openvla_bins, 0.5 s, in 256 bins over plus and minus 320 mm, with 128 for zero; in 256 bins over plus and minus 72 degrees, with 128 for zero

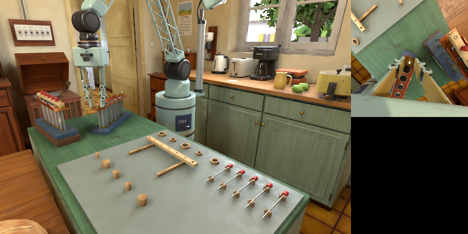R -365 -72 969, 0 94 34, -100 -1 2, 36. Base. Camera 426, 0 -94 -34

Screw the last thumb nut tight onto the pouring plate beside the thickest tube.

128 128 128 128 55 102 52 128 128 128
